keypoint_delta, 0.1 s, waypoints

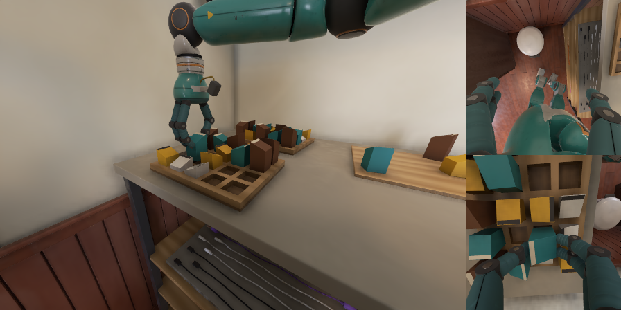R -93 97 386, 0 100 0, -58 0 -81, 33, tips 0 -25 145, 12 25 147, -12 25 147. L -236 -90 15, -1 100 1, 71 0 70, 126, tips 0 75 145, 12 -74 147, -12 -74 147. Base. Head -26 20. Camera 976, 0 34 94, 100 0 0

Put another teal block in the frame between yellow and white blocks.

R501510499491500489509501512t500509498i500492498m500492498 L500500500499500500500500499 B500500500 E500499
